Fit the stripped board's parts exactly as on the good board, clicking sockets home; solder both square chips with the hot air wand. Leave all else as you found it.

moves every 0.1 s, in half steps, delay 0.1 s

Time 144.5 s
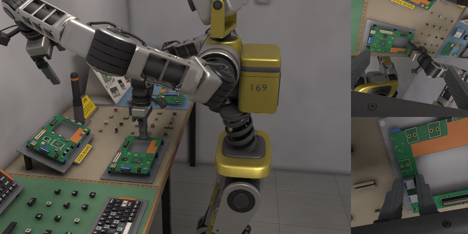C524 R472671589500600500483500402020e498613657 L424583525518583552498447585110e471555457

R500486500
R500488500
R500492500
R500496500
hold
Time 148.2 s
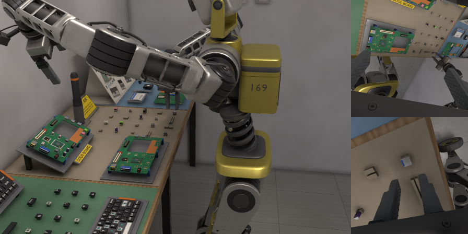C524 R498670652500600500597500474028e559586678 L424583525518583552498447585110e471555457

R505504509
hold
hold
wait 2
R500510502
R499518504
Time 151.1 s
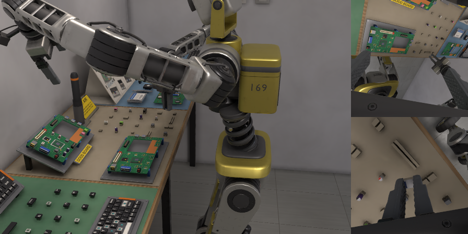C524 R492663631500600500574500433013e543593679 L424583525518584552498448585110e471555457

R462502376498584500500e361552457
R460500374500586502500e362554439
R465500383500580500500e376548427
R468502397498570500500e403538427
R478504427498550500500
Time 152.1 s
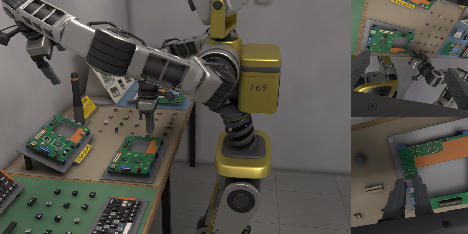C524 R478665588500600500483500401013e498611658 L424583525518583552498447585110e471555457

hold
R502510500
R502522500
R500526502
R498520502
R500514500
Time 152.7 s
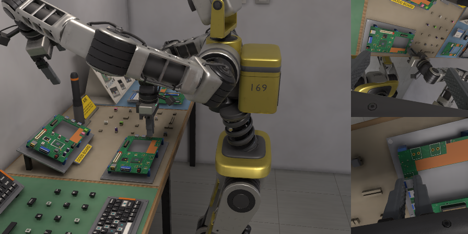C524 R478669588500600500483500401013e499612658 L424583525518583552498447585110e471555457

R500512498
R500508500
R500506500
hold
hold
R500502500500502500510
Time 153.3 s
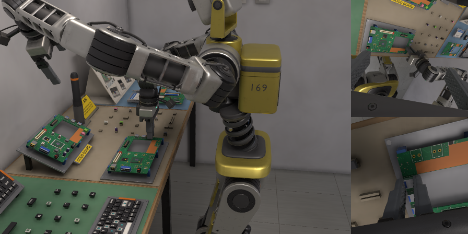C524 R479671588500600500483500401013e499613657 L424583525518583552498447585110e471555457

R500502500500502500507
hold
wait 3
R500494500
R502488500
R502486500
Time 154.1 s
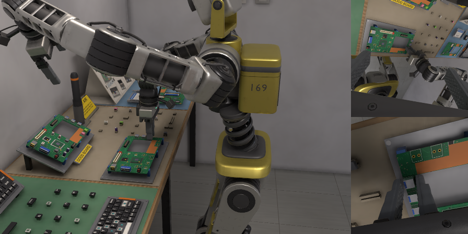C524 R479671588500600500483500402020e499613657 L424583525518583552498447585110e471555457

R500490500
hold
hold
R500500500500498500480
hold
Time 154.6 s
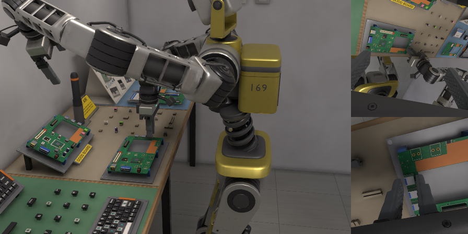C524 R479669588500600500483500402020e499613658 L424583525518583552498447585110e471555457

hold
hold
R500502500
R500506500
R500510500
R500516498
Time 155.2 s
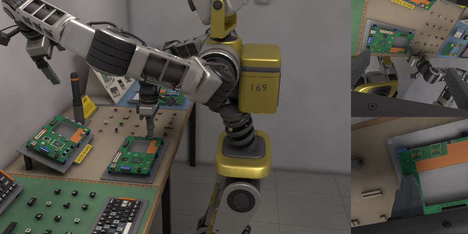C524 R479669588500600500483500401000e499613658 L424583525518583552498447585110e471555457

R500520500
R500528500
R502534500
R502534498
hold
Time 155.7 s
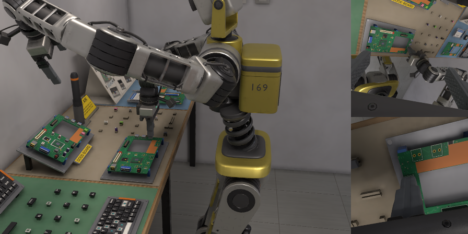C524 R479670588499600500484500401000e499613658 L425583525518583552498447585110e471555457

hold
R502526498
R502514500
R502494502
R500474510498494498524
R495468532498480500500
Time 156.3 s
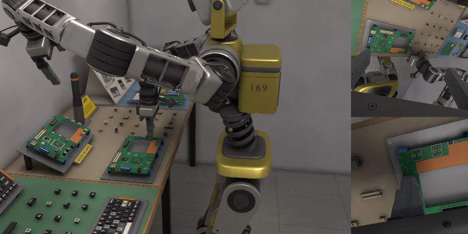C524 R479670589500600500484500401000e499613658 L424583525518583552498447585110e471555457

R490480559500464500500
R485494591500444500500
R483500613500430500500
R484500623500424500500
R481500625500422500500
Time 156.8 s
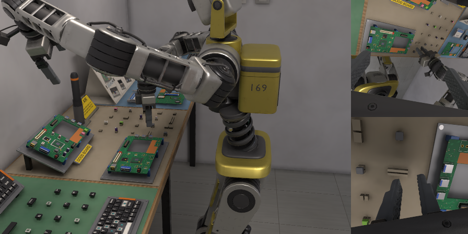C524 R476665607500600500522500403024e512604669 L424583525518583552498447585110e471555457

R479500626500420500500
R481502627500418500500
R481510627502420500500
R482518623502422500500
R484524609500430500500
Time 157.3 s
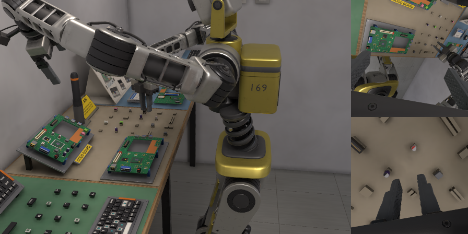C524 R471666641500600500581500442024e531596678 L424583525518583552498447585110e471555457

R487524589500442500500e513488504
R492518558500462500500e502496500
R495510530502480502500e504498501
R498506510502490500500
hold
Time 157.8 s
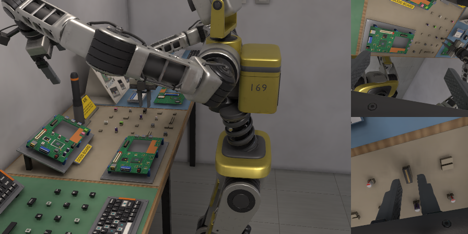C524 R468671661500600500598500482024e535595678 L424583525518583552498447585110e471555457

R498500500500500500500
R500500500
hold
hold
hold
R500512500
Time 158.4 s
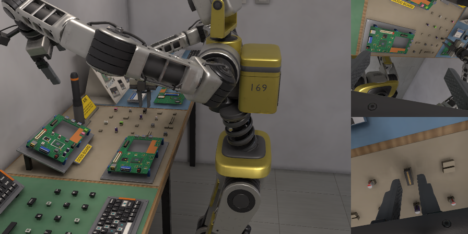C524 R468671661500600500599500483024e535595678 L424583525518583552498447585110e471555457

R500522502
R500524502
R500518500
R500512500
hold
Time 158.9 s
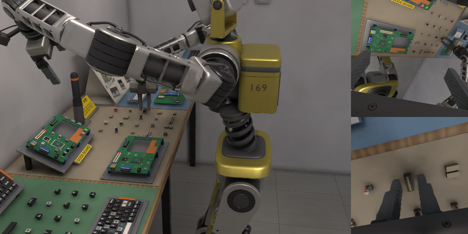C524 R468675661500600500599500483024e534596678 L424583525518583552498447585110e471555457

hold
R500500500500500500476
hold
hold
R500500500
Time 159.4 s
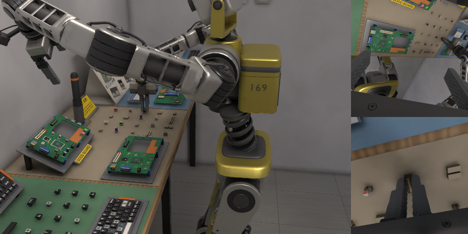C524 R468676662500600500599500483009e534596678 L424583525518583552498447585110e471555457

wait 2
R500492500
R500480498
R500458488
R503442470
R508448440
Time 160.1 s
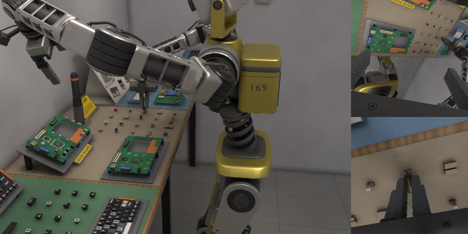C524 R468672661500600500599500483009e535595678 L424583525518583552498447585110e471555457

R513464411
R515484387
R515494375
R517500371
R517502371e429518478
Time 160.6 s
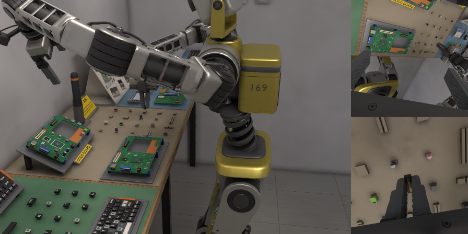C524 R471663636500600500599500483009e529596677 L424583525518583552498448585110e471555457

R517502371
R517500371
R517500371
R515500371
R515500371
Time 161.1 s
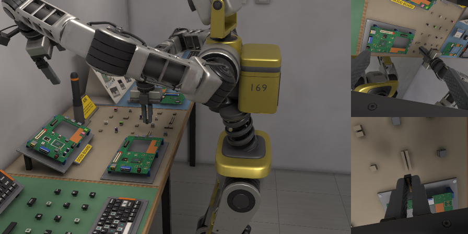C524 R476663602500600501599500483009e506603666 L424583525518584552498448585110e471555457

R517500371e409526402
R517500371
R517500375
R515500387
R511502407
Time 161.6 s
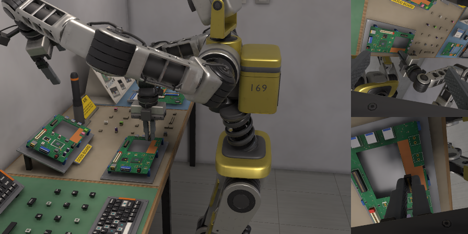C524 R480663567500600501599500483009e483610639 L424583525518584552498448585110e471555457

R508506439
R505508468
R502504490
hold
R500500500
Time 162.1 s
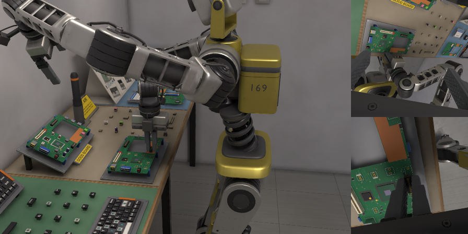C524 R482665553500600500599500483009e478613625 L424583525518583552498448585110e471555457

hold
hold
R500510500
R500522502
R500524502
R500522502
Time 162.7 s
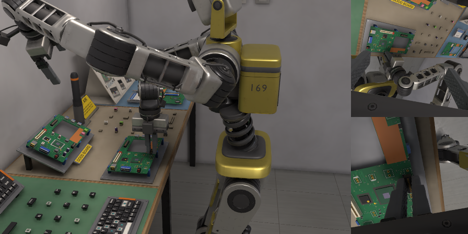C524 R482668553500600500599500483009e478614625 L424583525518583552498447585110e471555457

R500516500
R500512500
R500508500
hold
R500502500
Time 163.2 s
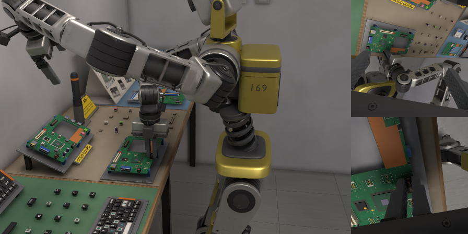C524 R482671553500600500599500483009e479616625 L424583525518583552498447585110e471555457

hold
hold
R500512500
R500520500
R500526500
R500530498
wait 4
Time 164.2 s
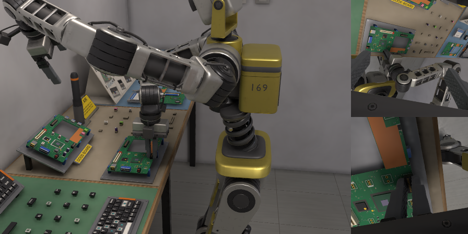C524 R482671553499600500599501483009e479616625 L424583526518584552498448585110e471555457

R500516498
R500504498
R500500498
R500498498
hold
R500496498
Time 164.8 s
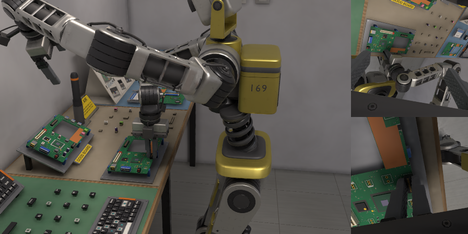C524 R482671553500600500599500483009e479616625 L424583525518583552498448585110e471555457

hold
hold
R500500500
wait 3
R500500500500500500510
R500500500500500500507
hold
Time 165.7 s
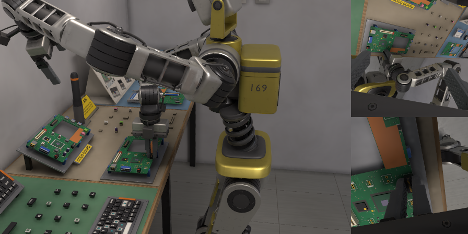C524 R482671553500600500599500483019e479616625 L424583525518583552498447585110e471555457

hold
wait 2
R500488500
R498478502500498500506
R492472511500492500500
R481476527500484500500
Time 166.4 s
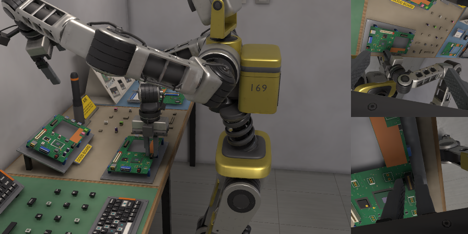C524 R482669553500600500599500484017e479615625 L424583525518583552498447585110e471555457

R464484557500470500500
R448496581500456500500
R437500597500446500500
R432502604500440500500
R431500608500438500500
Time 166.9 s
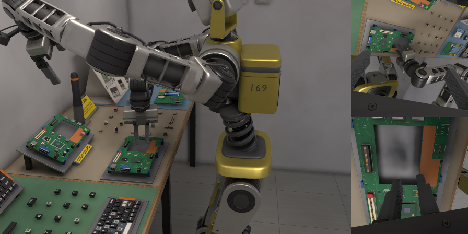C524 R471665570500600500599500515022e483607641 L424583525518583552498447585110e471555457

R431500610500438500500
R431500608500438500500
R431500608500438500500
R429502608502438500500
R429504608502438500500
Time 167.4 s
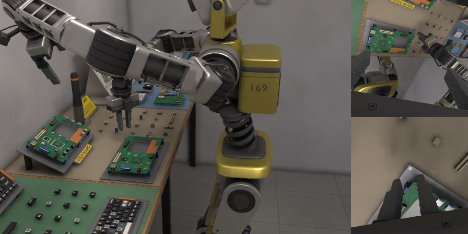C524 R453665599500600499576500565022e494600657 L424583525518583552498447585110e471555457

R432510606500438500500
R434518605500440500500
R440526593502446502500
R451528575502454502500
R470520548500470500500
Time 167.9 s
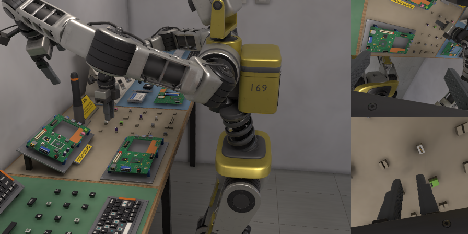C524 R435669627500600500532500595022e497599661 L424583525518583552498447585110e471555457

R484512524500484500500
R492506509
R498502502
hold
hold
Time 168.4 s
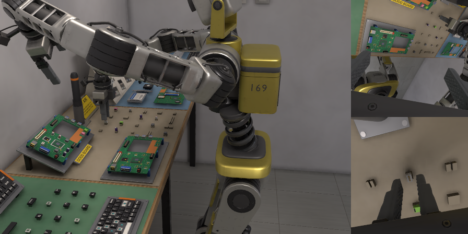C524 R430672634500600500517500598022e496600659 L424583525518583552498447585110e471555457

hold
R500508500
R498518500
R498522500500498500500
R498516502
R500510502
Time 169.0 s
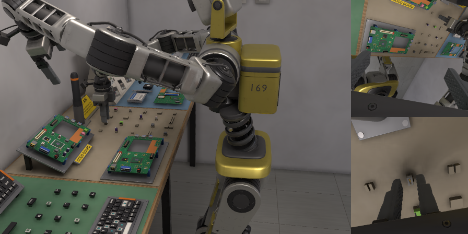C524 R430675634500600500517500599022e495602659 L424583525518583552498447585110e471555457

hold
hold
R500500500500500500478
hold
hold
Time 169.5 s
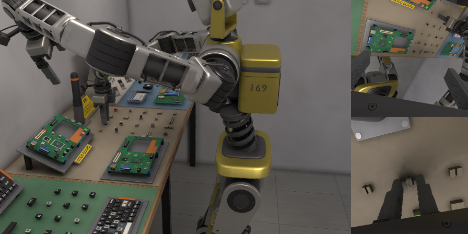C524 R430676634500600500517500599007e495602658 L424583525518583552498447585110e471555457

hold
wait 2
R500492500
R501480496500502500500
R504456487500506500500
R509440471500514500500
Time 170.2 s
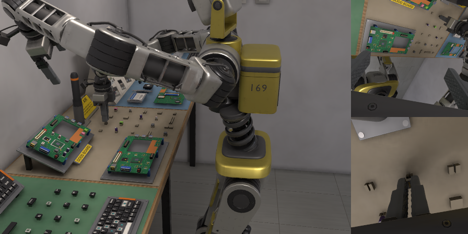C524 R430673633500600500518500598007e495601659 L424583525518583552498447585110e471555457

R518448442500530500500
R527466411500544500500
R533484388500552498500
R536494378500558498500
R539500373500562500500
